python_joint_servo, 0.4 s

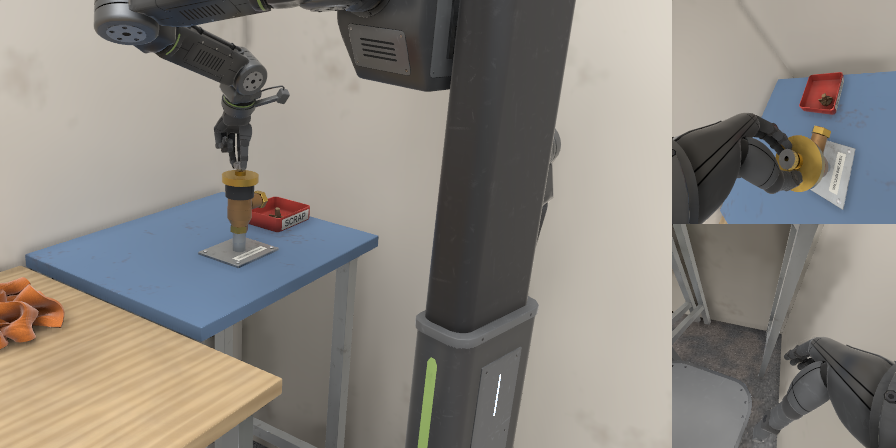R joints -20 10 -3 30 -32 29 59, 106 -242 635, -7 36 -93, 98 -15 -13, 81, tips 13 -10 103, 18 89 104, 3 90 105, -11 90 102, -24 88 86. L joints 77 38 -112 114 41 -58 73, 432 80 1014, -18 7 -98, -91 36 20, 29, tips 13 -18 105, 20 -60 105, 5 -60 105, -8 -33 56, -18 -33 51. Torso joints 931. Base. Camera -701 929 1402, 67 -66 -34, -69 -72 6
right.servo_j([-0.341, 0.178, -0.060, 0.526, -0.560, 0.503, 1.034])
right.gripper.move(0.081)
right.move_thumb(0.013, -0.010, 0.103)
right.move_index(0.018, 0.089, 0.104)
right.move_middle(0.003, 0.090, 0.105)
right.move_ring(-0.011, 0.090, 0.102)
right.move_little(-0.024, 0.088, 0.086)
left.servo_j([1.350, 0.655, -1.948, 1.991, 0.717, -1.013, 1.278])
left.gripper.move(0.029)
left.move_thumb(0.013, -0.018, 0.105)
left.move_index(0.020, -0.060, 0.105)
left.move_middle(0.005, -0.060, 0.105)
left.move_ring(-0.008, -0.033, 0.056)
left.move_little(-0.018, -0.033, 0.051)
torso.move(0.931)
base.move(0.000, 0.000, 0.000)

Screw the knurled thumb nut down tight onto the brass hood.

right.servo_j([-0.335, 0.176, -0.057, 0.513, -0.559, 0.509, 1.030])
left.servo_j([1.450, 0.436, -2.065, 1.941, 0.853, -1.377, 2.265])
left.move_index(0.020, -0.059, 0.105)
left.move_middle(0.005, -0.059, 0.105)
left.move_little(-0.018, -0.032, 0.051)
